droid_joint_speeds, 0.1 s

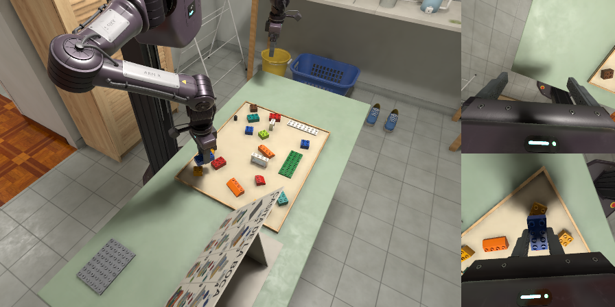R joints 90 96 -125 129 -62 -20 75, 257 -360 84, 0 0 -100, -67 74 0, 31. L joints -49 130 28 120 -53 9 149, 403 280 178, 0 0 -100, 0 -100 0, 110. Torso joints 806. Base. Camera 478 -962 795, -14 66 -74, 97 22 1

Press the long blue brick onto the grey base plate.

[-0.18, 0.74, 0.23, -0.34, 0.09, 0.33, -1.41, 1.00, -0.01, 0.01, 0.00, -0.01, 0.00, 0.00, 0.00, 0.00, 0.000, 0.000, 0.000, 0.00]
